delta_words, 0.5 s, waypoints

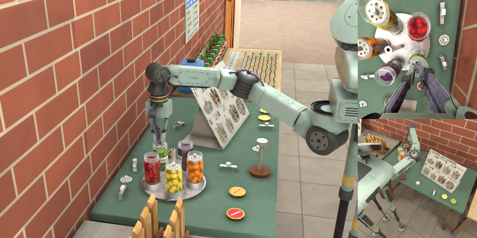R -76 693 1404, 0 100 0, -96 0 28, 10. Base. Camera 848, 0 40 92, 100 1 0

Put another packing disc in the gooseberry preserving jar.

R down 5 tipaway 0 open 15 B500500500
